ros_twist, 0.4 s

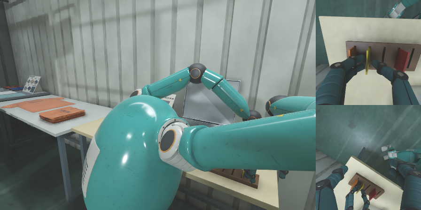R 328 -303 153, 0 0 -100, -96 28 0, 96, tips 0 -57 146, 12 56 147, -12 56 147. L 429 -145 55, 0 -1 -100, -54 84 0, 15, tips 0 16 145, 12 -16 147, -12 -15 146. Base. Camera -191 -605 511, 37 89 -25, 92 -38 1

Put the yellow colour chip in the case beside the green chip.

right_twist: {linear: {x: 0.000, y: 0.000, z: 0.000}, angular: {x: 0.00, y: 0.00, z: 0.00}}
right_gripper: {position: 0.096}
right_thumb: {thumb_x: 0.000, thumb_y: 0.000, thumb_z: 0.000}
right_index: {index_x: 0.000, index_y: 0.000, index_z: 0.000}
right_middle: {middle_x: 0.000, middle_y: 0.000, middle_z: 0.000}
left_twist: {linear: {x: 0.000, y: 0.000, z: 0.000}, angular: {x: 0.00, y: 0.00, z: 0.00}}
left_gripper: {position: 0.007}
left_thumb: {thumb_x: 0.000, thumb_y: -0.010, thumb_z: 0.000}
left_index: {index_x: 0.000, index_y: 0.015, index_z: -0.002}
left_middle: {middle_x: 0.000, middle_y: 0.008, middle_z: 0.000}
cmd_vel: {linear: {x: 0.000, y: 0.000}, angular: {z: 0.000}}
